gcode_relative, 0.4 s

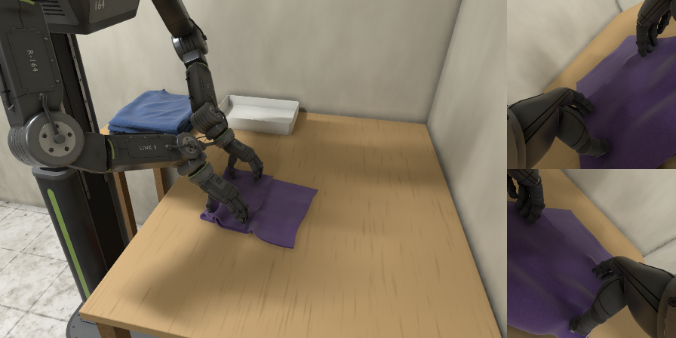R 378 -76 17, 3 0 -100, 100 -3 3, 81, tips 13 -6 103, 18 91 103, 4 89 105, -10 90 102, -23 87 86. L 383 85 20, 9 -1 -100, -99 6 -9, 55, tips 12 -5 104, 18 -73 105, 3 -73 105, -11 -74 103, -24 -75 92. Base. Camera 610 -766 612, -19 82 -54, 97 23 0

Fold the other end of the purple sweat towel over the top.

T1 G91 G1 X-2.4 Y0.5 Z3.0 A0.0 B-2.6 C0.4 S80.6
T1 M100 (index) 0.1 -2.1 1.2
T1 M100 (middle) -0.3 1.1 0.8
T2 G91 G1 X-0.8 Y0.1 Z1.3 A0.3 B-1.3 C0.0 S54.2
